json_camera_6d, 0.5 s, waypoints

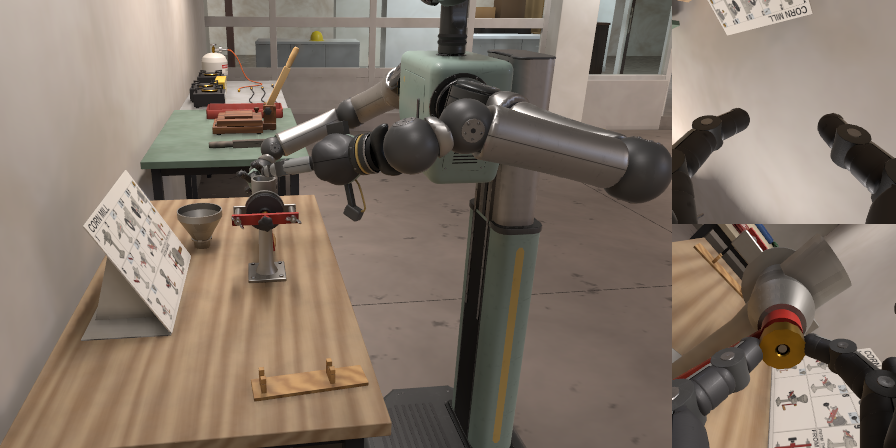R -200 -89 1615, 13 32 -94, -54 -77 -34, 24, tips 0 -22 144, 23 77 145, 0 19 146, -23 77 145. L -82 -89 946, -80 8 60, -58 17 -80, 46, tips 0 32 145, 23 -103 129, 0 -31 146, -23 -103 129. Base. Camera 696, 1 -93 -36
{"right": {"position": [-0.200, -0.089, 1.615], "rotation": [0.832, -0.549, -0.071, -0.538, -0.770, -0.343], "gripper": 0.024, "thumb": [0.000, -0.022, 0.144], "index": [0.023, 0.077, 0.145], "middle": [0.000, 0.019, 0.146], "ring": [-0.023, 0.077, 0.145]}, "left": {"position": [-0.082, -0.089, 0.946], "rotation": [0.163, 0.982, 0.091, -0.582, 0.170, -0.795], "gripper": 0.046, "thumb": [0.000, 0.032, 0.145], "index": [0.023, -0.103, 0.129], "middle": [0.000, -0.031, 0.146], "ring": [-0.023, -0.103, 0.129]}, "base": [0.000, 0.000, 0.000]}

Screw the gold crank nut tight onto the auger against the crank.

{"right": {"position": [-0.200, -0.087, 1.613], "rotation": [0.828, -0.556, -0.074, -0.545, -0.765, -0.343], "gripper": 0.026, "thumb": [0.000, -0.025, 0.144], "index": [0.023, 0.077, 0.145], "middle": [0.000, 0.020, 0.147], "ring": [-0.023, 0.077, 0.145]}, "left": {"position": [-0.083, -0.088, 0.945], "rotation": [0.163, 0.982, 0.093, -0.582, 0.171, -0.795], "gripper": 0.046, "thumb": [0.000, 0.032, 0.145], "index": [0.023, -0.103, 0.129], "middle": [0.000, -0.031, 0.146], "ring": [-0.023, -0.103, 0.129]}, "base": [0.000, 0.000, 0.000]}
